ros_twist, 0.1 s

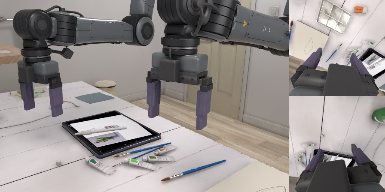R 495 -301 131, 0 0 -100, 8 -100 0, 92. L 452 61 171, 2 0 -100, -1 -100 0, 94. Base. Camera 902 287 363, -80 -53 -29, -56 83 0

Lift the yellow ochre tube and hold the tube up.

right_twist: {linear: {x: 0.009, y: 0.043, z: -0.043}, angular: {x: 0.00, y: 0.01, z: 1.20}}
right_gripper: {position: 0.052}
left_twist: {linear: {x: -0.086, y: -0.085, z: -0.085}, angular: {x: 0.00, y: -0.32, z: -0.18}}
left_gripper: {position: 0.054}
cmd_vel: {linear: {x: 0.000, y: 0.000}, angular: {z: 0.00}}
